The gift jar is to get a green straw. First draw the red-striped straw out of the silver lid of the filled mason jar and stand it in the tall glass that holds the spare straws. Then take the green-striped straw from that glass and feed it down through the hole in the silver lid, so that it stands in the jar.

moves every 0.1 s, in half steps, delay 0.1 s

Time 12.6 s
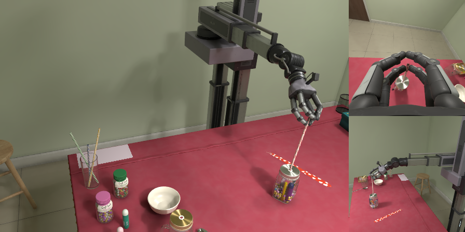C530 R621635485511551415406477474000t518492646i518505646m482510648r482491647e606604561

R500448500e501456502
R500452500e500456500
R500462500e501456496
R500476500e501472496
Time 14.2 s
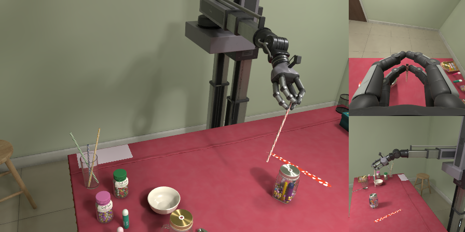C530 R600622486509553415406478476000t518492646i518505646m482510648r482491647e589590562

R392500500501512497500
R390500501501512497500
R392500500501514496500
R391500499501514496500
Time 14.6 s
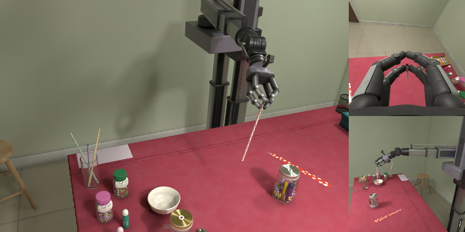C530 R577622486504553415404480483000t518492646i518505646m482510648r482491647e571590563

R393500498501516496500
R395500497501516497500
R395500497501516497500
R391502499501518496500
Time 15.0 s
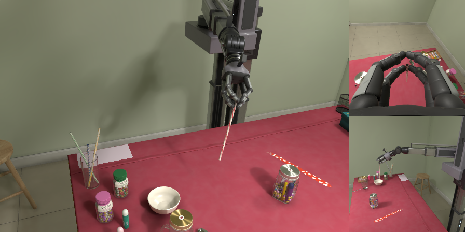C530 R554622485497553415402483493000t518492646i518505646m482510648r482491647e555590562

R391502499501518496500
R393500498501518496500
R393500498501518496500
R394502500501518496500
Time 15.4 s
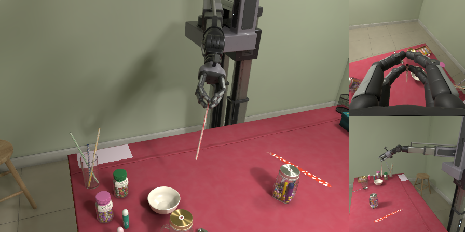C530 R530623485488553416401486506000t518492646i518505646m482510648r482491647e540590561

R394502500501518496500
R392502500501518496500
R392502500501518496500
R394502502501518496500
